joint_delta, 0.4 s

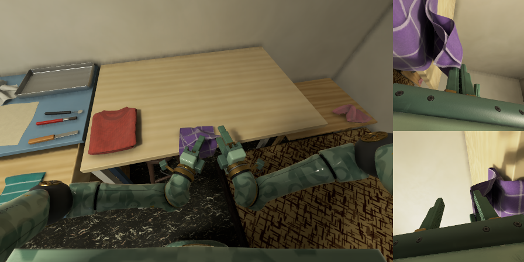R joints 67 30 -126 107 -20 -101 65, 471 -84 884, 95 31 -1, -1 0 -100, 58. L joints 41 22 -94 93 -46 -72 40, 467 -17 859, 92 -40 0, 0 -1 100, 2. Torso joints 340. Base. Head 0 54. Camera 138 0 1367, 59 0 -81, 0 -100 0

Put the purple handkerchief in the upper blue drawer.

R494495501488496502504500 L490498498499493494502498
